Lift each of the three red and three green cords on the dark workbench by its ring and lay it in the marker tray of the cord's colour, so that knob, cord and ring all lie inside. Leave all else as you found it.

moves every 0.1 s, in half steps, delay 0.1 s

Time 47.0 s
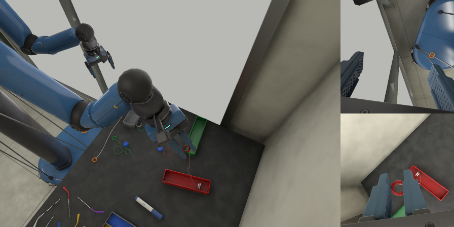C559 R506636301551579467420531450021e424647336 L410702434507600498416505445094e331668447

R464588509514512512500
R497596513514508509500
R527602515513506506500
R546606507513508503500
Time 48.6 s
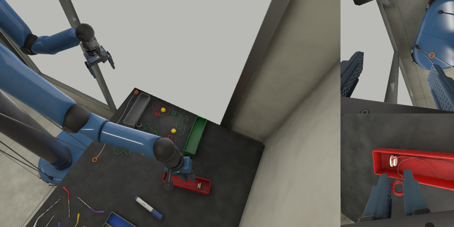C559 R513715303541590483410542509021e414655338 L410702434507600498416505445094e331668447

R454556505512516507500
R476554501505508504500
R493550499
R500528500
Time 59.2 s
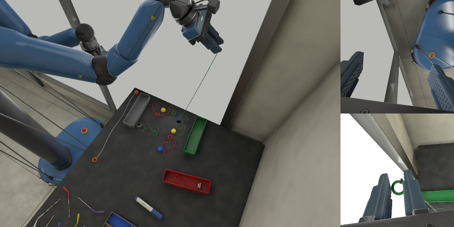C559 R534614378570571493473517405021e440630370 L410702434507600498416505445094e331668447

hold
hold
hold
R500500500
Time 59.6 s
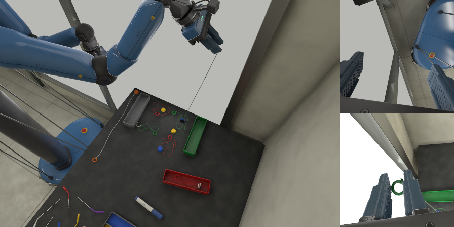C559 R534614379570571493473517405021e440630370 L410702434507600498416505445094e331668447

hold
hold
hold
hold
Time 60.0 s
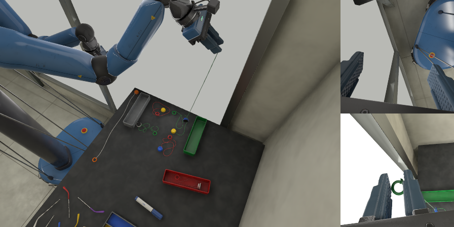C559 R534614379570571493473517405021e440630371 L410702434507600498416505445094e331668447

hold
hold
hold
hold
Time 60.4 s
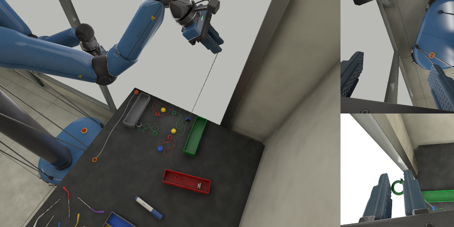C559 R534614379570571493473517405021e440630371 L410702434507600498416505445094e331668447

hold
hold
hold
hold
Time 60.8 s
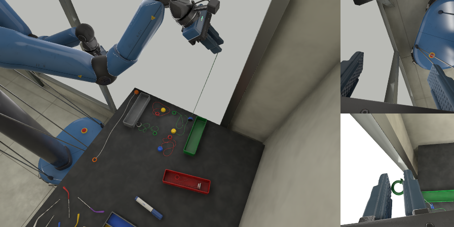C559 R534614379570571493473517405021e440630371 L410702434507600498416505445094e331668447

hold
hold
hold
hold
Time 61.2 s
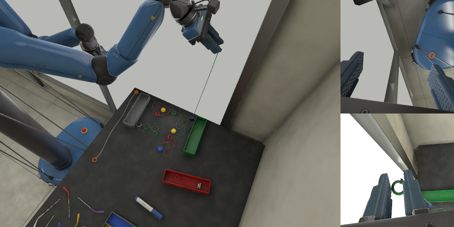C559 R534614379570571493473517405021e440630371 L410702434507600498416505445094e331668447

hold
hold
hold
hold
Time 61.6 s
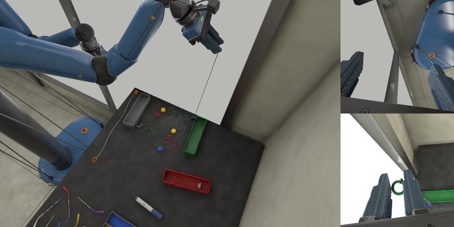C559 R534614379570571493473517405021e440630371 L410702434507600498416505445094e331668447

hold
hold
hold
hold
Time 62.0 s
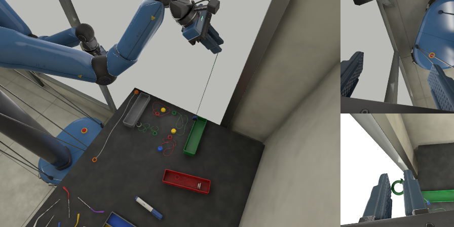C559 R534614379570571493473517405021e440630371 L410702434507600498416505445094e331668447

hold
hold
hold
hold
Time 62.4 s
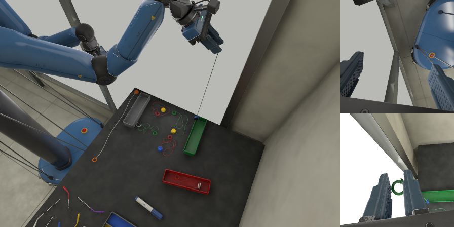C559 R534614379570571493473517405021e440630371 L410702434507600498416505445094e331668447

hold
hold
hold
hold
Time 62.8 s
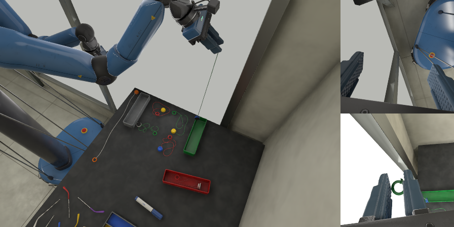C559 R534614379570571493473517405021e440630371 L410702434507600498416505445094e331668447

hold
hold
hold
hold
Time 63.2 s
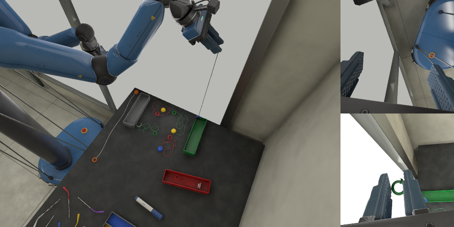C559 R534614379570571493473517405021e440630371 L410702434507600498416505445094e331668447

hold
hold
hold
hold
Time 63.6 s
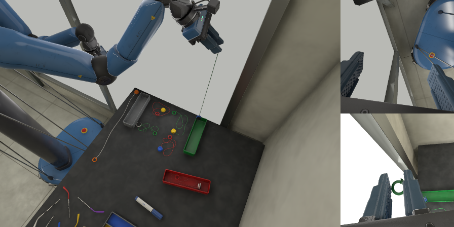C559 R534614379570571493473517405021e440630371 L410702434507600498416505445094e331668447

hold
hold
hold
hold
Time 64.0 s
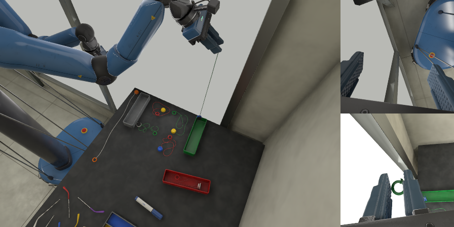C559 R534614379570571493473517405021e440630371 L410702434507600498416505445094e331668447

hold
hold
hold
R498502499
